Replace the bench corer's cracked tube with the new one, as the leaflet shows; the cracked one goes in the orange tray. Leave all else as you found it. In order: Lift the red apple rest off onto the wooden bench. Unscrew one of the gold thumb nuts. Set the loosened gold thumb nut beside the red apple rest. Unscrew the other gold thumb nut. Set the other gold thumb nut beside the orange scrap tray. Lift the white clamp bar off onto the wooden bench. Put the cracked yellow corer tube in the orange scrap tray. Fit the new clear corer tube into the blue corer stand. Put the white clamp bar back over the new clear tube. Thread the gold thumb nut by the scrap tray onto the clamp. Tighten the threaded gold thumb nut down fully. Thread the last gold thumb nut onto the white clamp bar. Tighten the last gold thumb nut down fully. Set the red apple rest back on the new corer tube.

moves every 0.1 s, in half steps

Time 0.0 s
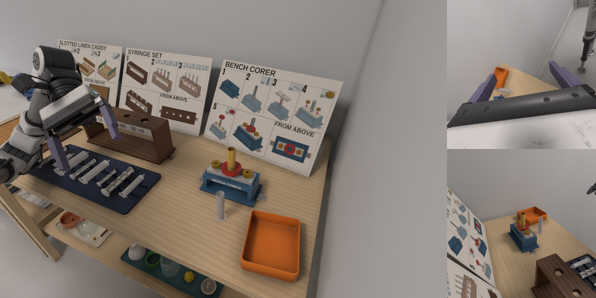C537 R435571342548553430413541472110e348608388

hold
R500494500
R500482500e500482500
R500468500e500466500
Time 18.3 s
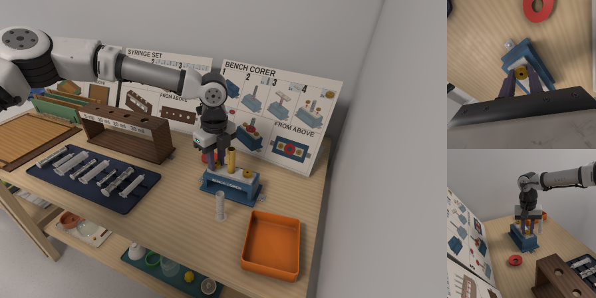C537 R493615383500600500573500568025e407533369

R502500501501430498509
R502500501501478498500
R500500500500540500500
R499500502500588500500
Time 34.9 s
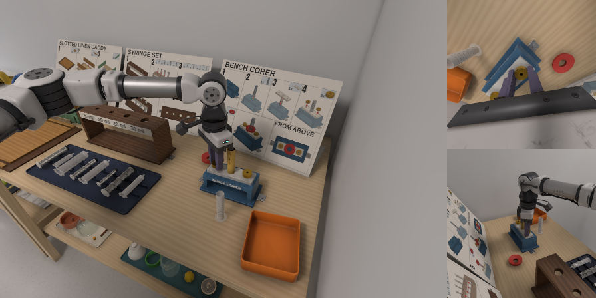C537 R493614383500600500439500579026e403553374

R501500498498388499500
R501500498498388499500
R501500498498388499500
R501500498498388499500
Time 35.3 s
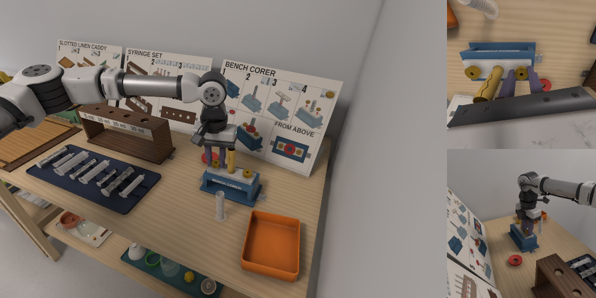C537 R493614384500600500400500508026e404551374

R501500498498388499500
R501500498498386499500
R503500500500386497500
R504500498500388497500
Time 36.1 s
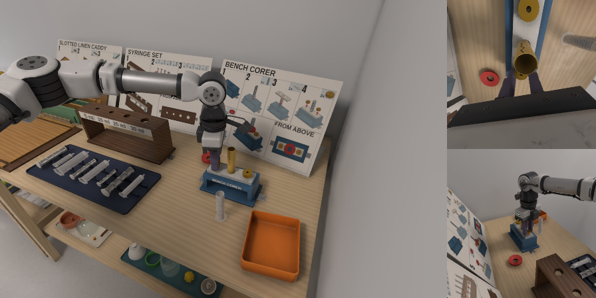C537 R493614383500600500502500400026e404546373

R503500500498388499500
R504500501501388498500
R504500501501386498500
R504500501500386497500
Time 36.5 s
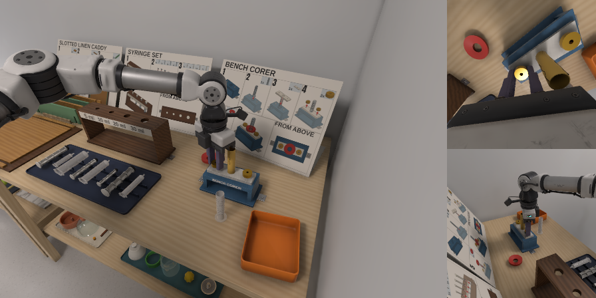C537 R493614383500600500576500435026e404543373

R504500501500388497500
R504500501500388500500
R504500501500386500500
R502500501500386497500
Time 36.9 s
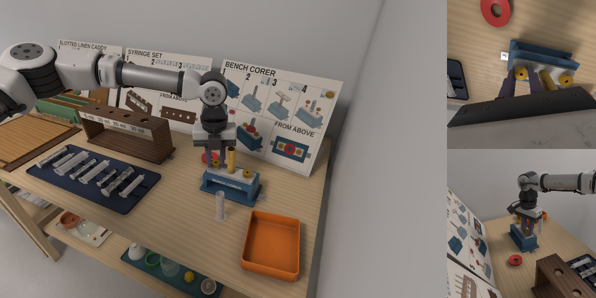C537 R493614383499600500599501513026e405540372

R502500501501388498500
R502500501501388498500
R502500501501388498500
R502500501498394499510
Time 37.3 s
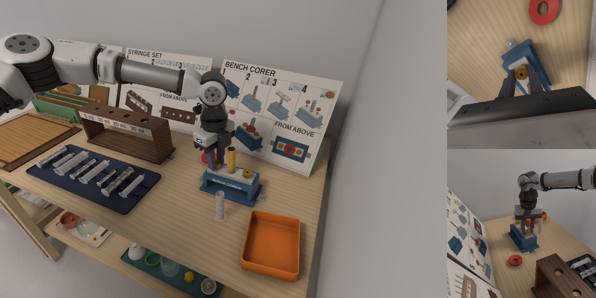C537 R493614383500600500558500581026e406535370

R502500501500430500508
R502500501500478500500
R500500500500540500500
R500500500500588500500
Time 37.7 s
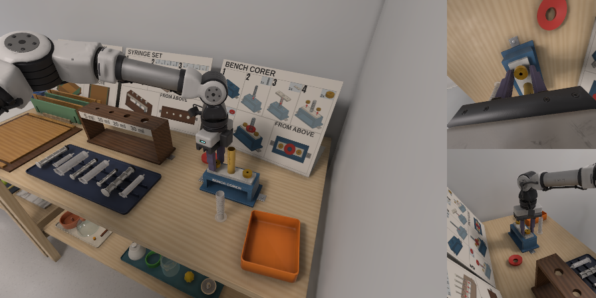C537 R493614383500600500559500581034e407535370

R500500500500610500500
R499500502501612498500
R500500500501612498500
R500500500502614501500
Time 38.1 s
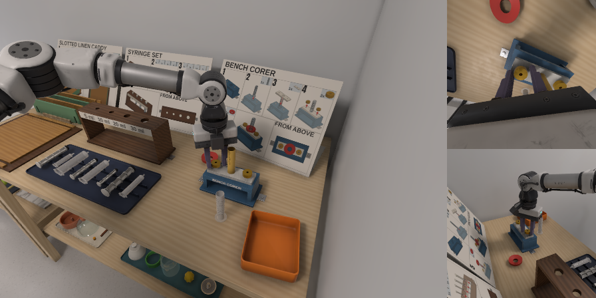C537 R493614383500600500599500511034e405539372

R500502500502614501500
R500500500500612500500
R500500500500612500500
R500500500500612500500
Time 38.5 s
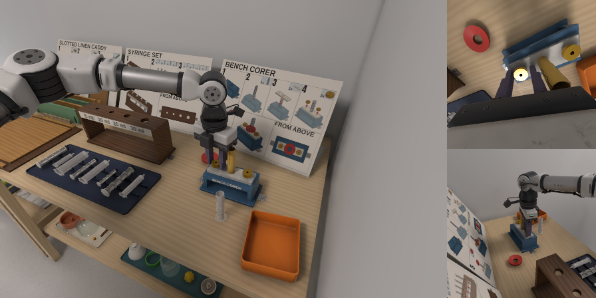C537 R493614383500600500575500434034e405543373

R500500500502612501500
R500500500502612501500
R500500500500614500500
R499500502500614500500
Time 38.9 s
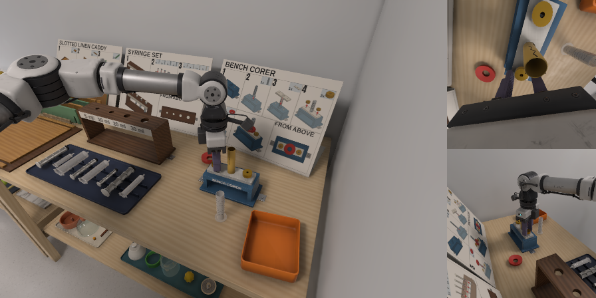C537 R493614383500600500501500400034e404546373

R500500500500612500500
R501502498500612500500
R500500500500612500500
R500500500502612501500
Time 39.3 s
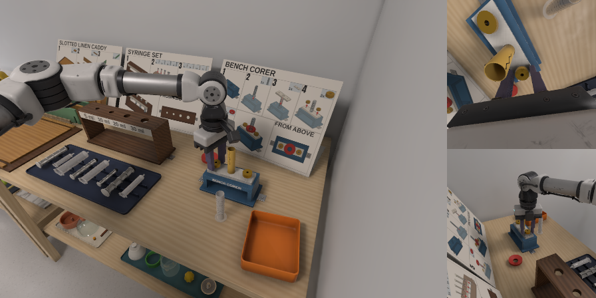C537 R493614383500600500427500432034e404549374

R500500500502614501500
R501500498500614500500
R500500500500612500500
R500500500500606500488
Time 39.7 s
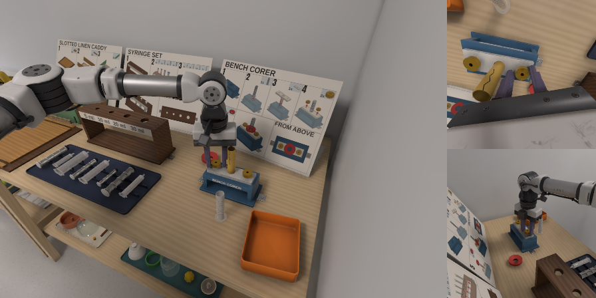C537 R493614383500600500400500509034e404551374

R500500500500568500500
R500500500500528500500
hold
hold
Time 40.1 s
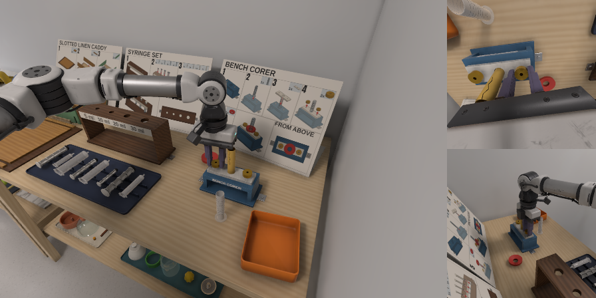C537 R493614383500600500405500530026e403551374

R503500500500500500493
hold
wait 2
R503500500500454500500
R503500500500406500500
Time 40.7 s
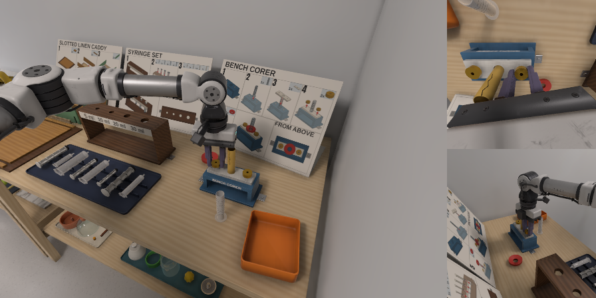C537 R493614383500600500400500508026e404551374

R503500500500388500500
R503500500500386500500
R503500500501386498500
R503500500500386497500
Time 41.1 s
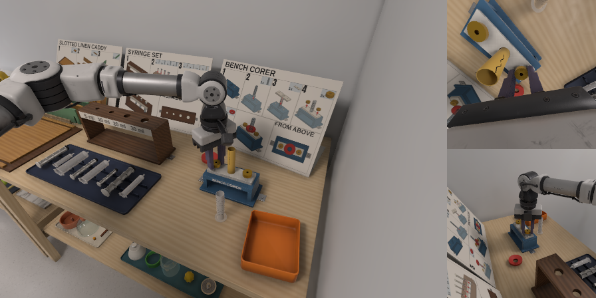C537 R493614383500600500426500432026e404549374

R503500500498384499500
R503500500498384499500
R503500500501386498500
R503500500501386498500
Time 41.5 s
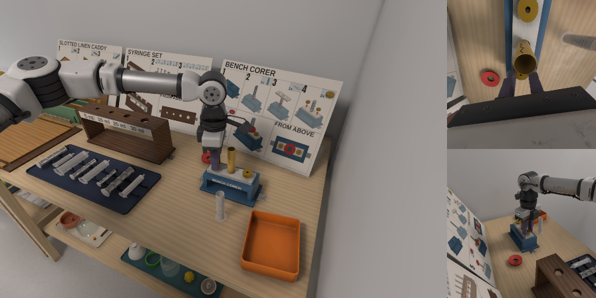C537 R493614383500600500501500400026e404546373

R503500500498384499500
R503500500498384499500
R503500500501386498500
R503500500501386498500
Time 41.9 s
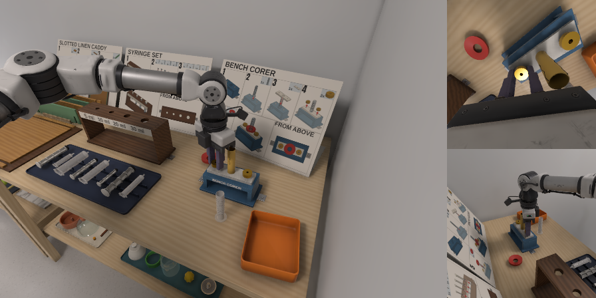C537 R493614383500600500568500426026e404543373

R503500500500384497500
R503498500498384499500
R503498500498386499500
R503498500500386500500
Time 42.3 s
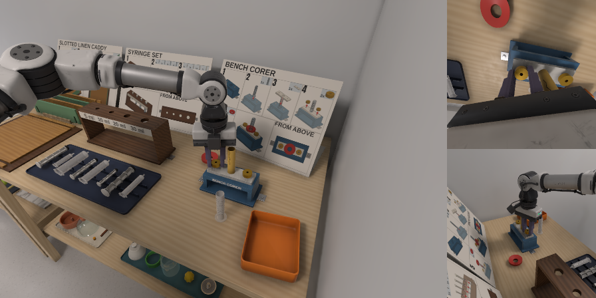C537 R493614383500600500599500512026e405540372

R503496500501386498500
R502496501500386497500
R502496501498386499500
R503496500500394500500
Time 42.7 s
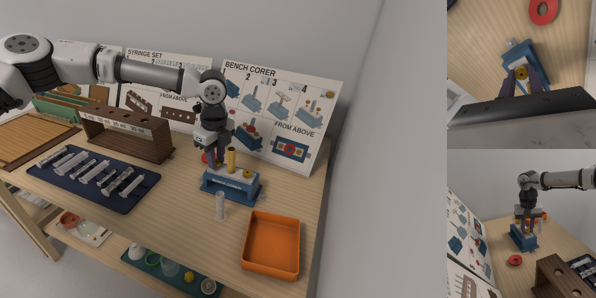C537 R493613383500600500565500576026e406536370

R501498498500434500500
hold
hold
R499500502500500500500
hold
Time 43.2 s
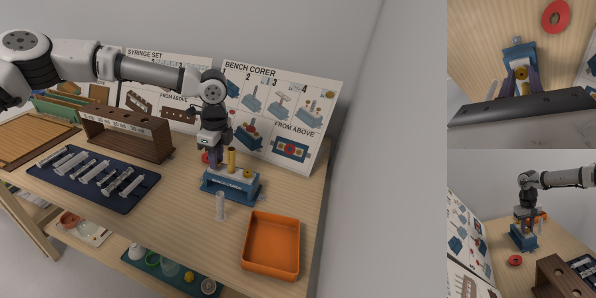C537 R493613383500600500541500591026e406534370

R500496500
R499492502500502500500
R487488510500512500500
R474488522500528500500
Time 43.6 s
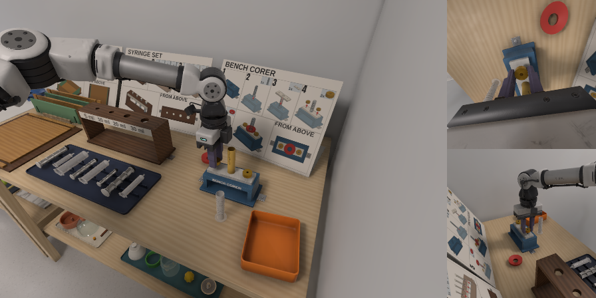C537 R492612384500600500544500590026e405533370

R459498533500558500500
R448514543500584500500
R446530546502598501500
R449538546502602501500
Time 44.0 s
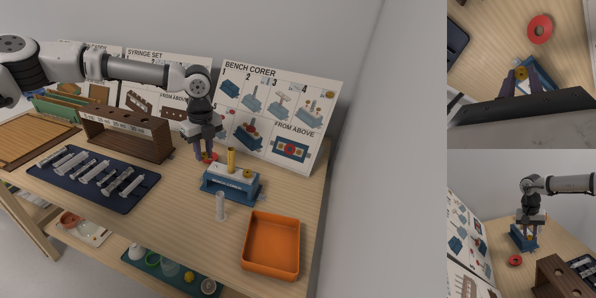C537 R483613391500600500579500561026e396537373

R455550538500604500500
R464560530500600500500
R479562519502578501500
R489554509502550501500
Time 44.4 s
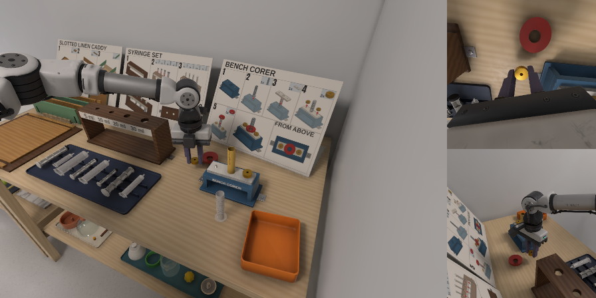C537 R475624399500600499600500492026e390546376

R497538503500524500500
R500524500
R500512500
R500508500500500500513
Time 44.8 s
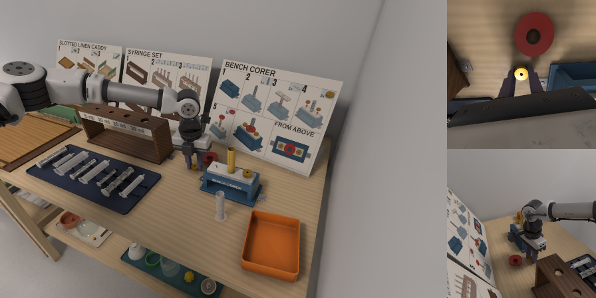C537 R474632400500600500597500476026e391550376

hold
hold
hold
hold
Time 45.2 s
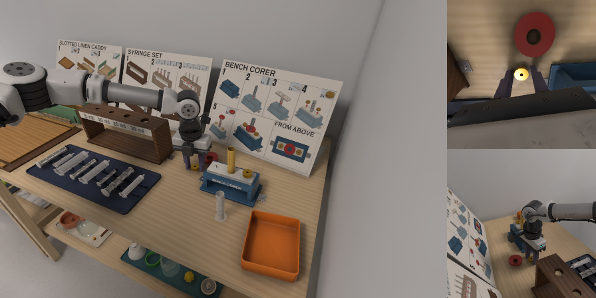C537 R474633400500600500597500476039e391550376

hold
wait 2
R500482500
R500462500500504500500
R501436498501522498500
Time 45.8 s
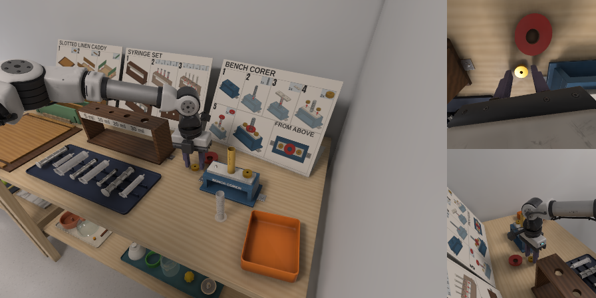C537 R474629400500600500597500475039e390548376

R503420500500544500500
R509418502500570500500
R515426504502590501500
R519434505502600501500
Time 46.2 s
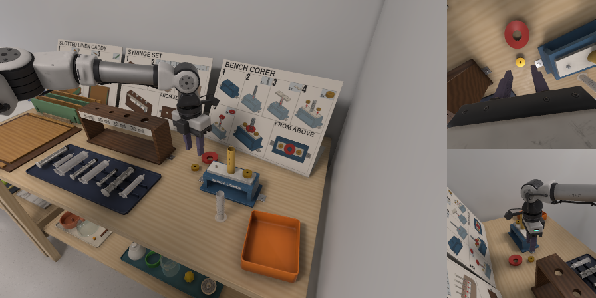C537 R476612400500600500575500433039e390542375

R525440508500604500500
R534448510500604500500
R544456513502602501500
R554470517502602501500
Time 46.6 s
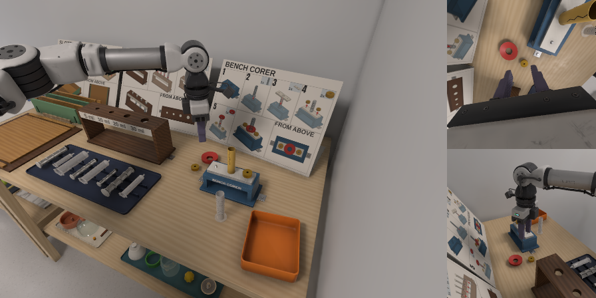C537 R483600402501600500508500400039e397541374

R560484519502604501500
R564494517500604500500
R565502513500604500500
R566506503502604501500
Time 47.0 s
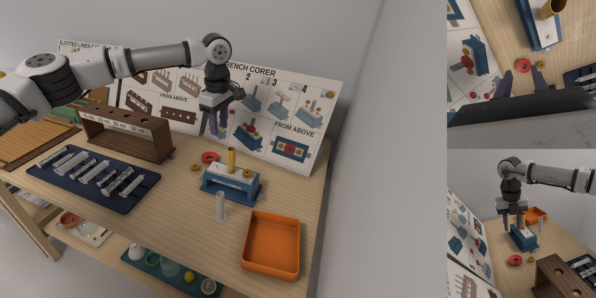C537 R496599406500600499436499423039e414545370

R565508492503602500497
R557508475503602500497
R548508462503604500497
R538506448500604500500
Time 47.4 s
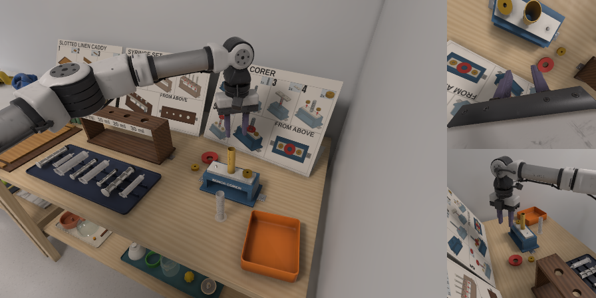C537 R509600401500600500401500489039e426548365

R526506441500602500500
R519506437500602500500
R513508435500602500500
R512512429500600500500
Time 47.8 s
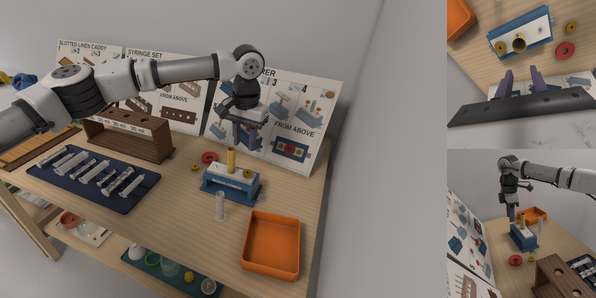C537 R513602387500600500420500560036e426548365

R512518429500590500500
R510528441500564500500
R508534457500536500500
R504530477500514500500
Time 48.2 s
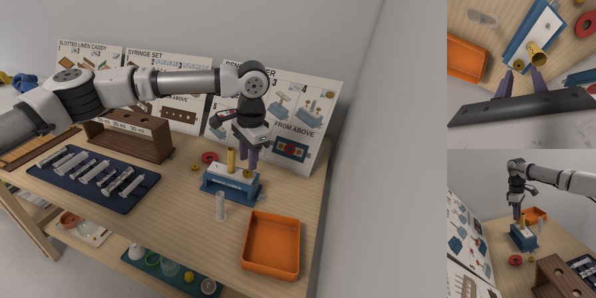C537 R515607375500600500459500591036e425551366

R501520493
R500512500
R500508503
hold
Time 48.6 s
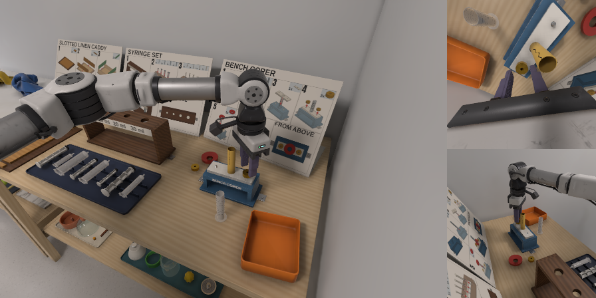C537 R515610374500600500460500592036e425552366

R500502500
hold
hold
hold
R500508500
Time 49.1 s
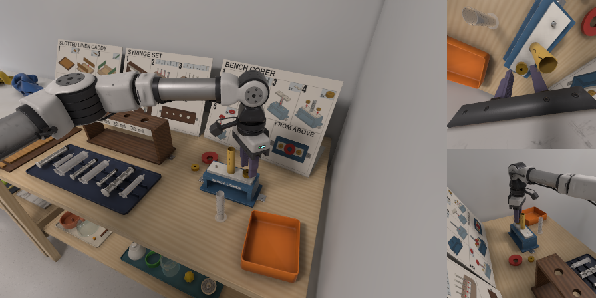C537 R515611374500600500460500592036e425552366

R498516499500500500497
R497522500500500500497
R497520500
R500512500
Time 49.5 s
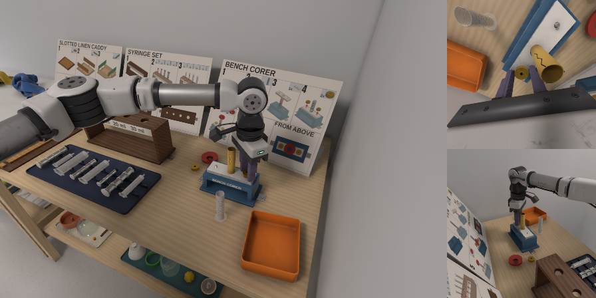C537 R515615374500600500460500591033e425554366

hold
hold
R500500500500500500485
hold
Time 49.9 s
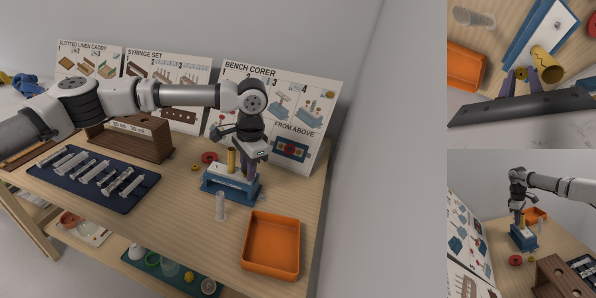C537 R515615374500600500460500591025e425555366

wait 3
R501500498500500500490
hold
hold
R500500500500454500500
R500500500500408500500
R501500498498388499500
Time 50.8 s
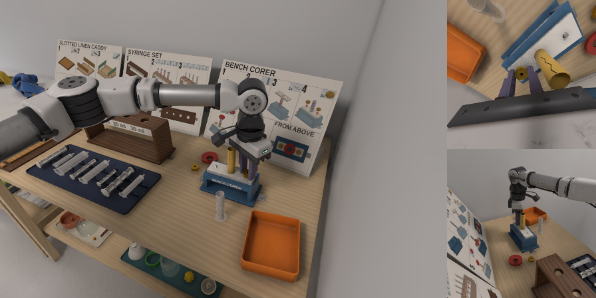C537 R515615374500600500440500580025e425554366

R501500498498388499500
R501500498498388499500
R501500498498386499504
R501500498498386499500
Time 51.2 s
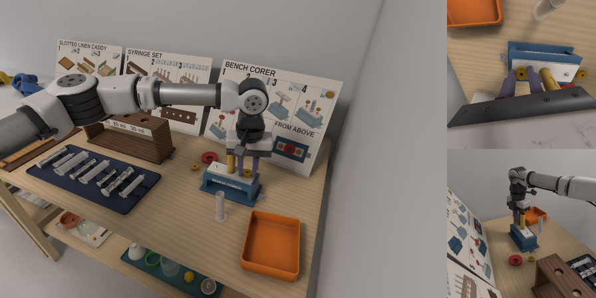C537 R515615374499600501400499499025e426553366

R501500498498388499500
R501500498500388497500
R501500498500386497500
R503500500500386497500
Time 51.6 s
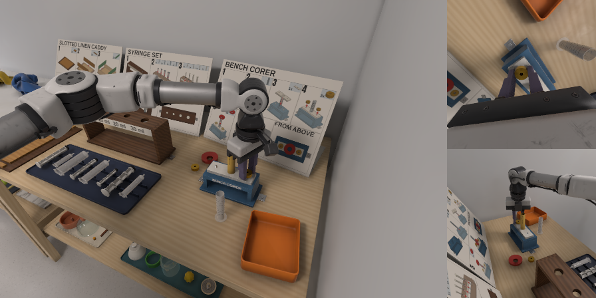C537 R515615374499600500434500425025e426551366

R503500500500388497500
R503500500500388497500
R503500500500386497500
R503500500500386497500
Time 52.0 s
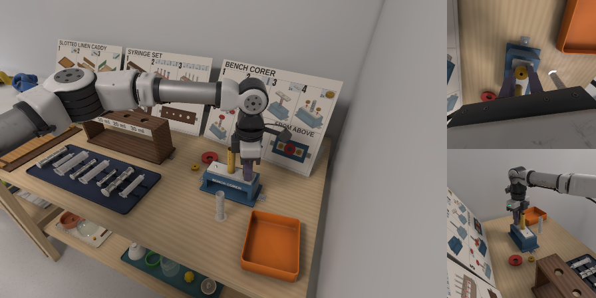C537 R515615374499600500501500400025e426550365

R503500500500388497500
R503500500498388499500
R503500500498386499500
R503500500500386497500
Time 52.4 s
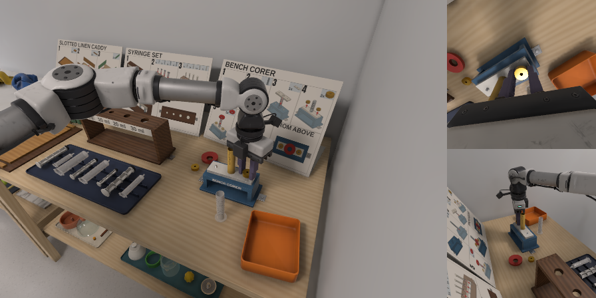C537 R515615374499600500581501442025e426548365

R503500500500388497500
R503500500498388499500
R502500501498386499500
R502500501498386499500
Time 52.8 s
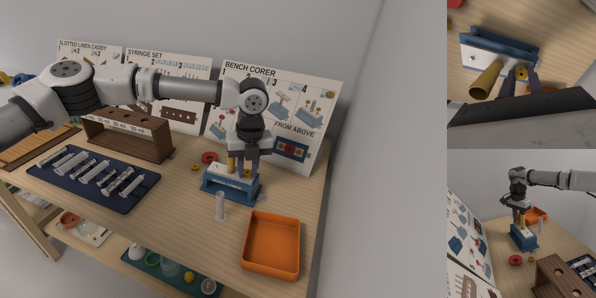C537 R515615374500600500599500511025e426546364

R502500501498388499500
R502500501500388500500
R502500501500394500510
R502500501500430500509
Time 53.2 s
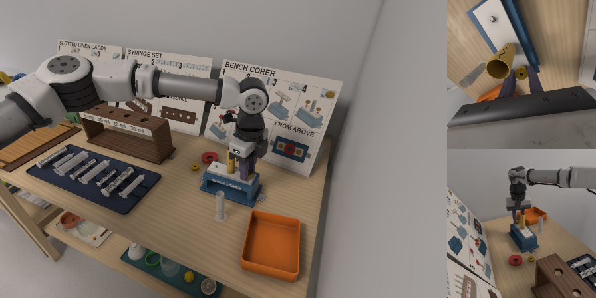C537 R515615374500600500551500586025e426543364

R502500501500478500500
R500500500500540500500
R500500500500588500500
R500500500500610500500
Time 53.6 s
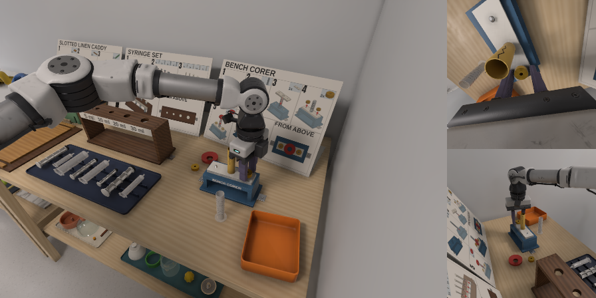C537 R515615374500600500568500574034e426544364

R500500500501612498500
R500502500501612498500
R500500500502614501500
R499500502502614501500
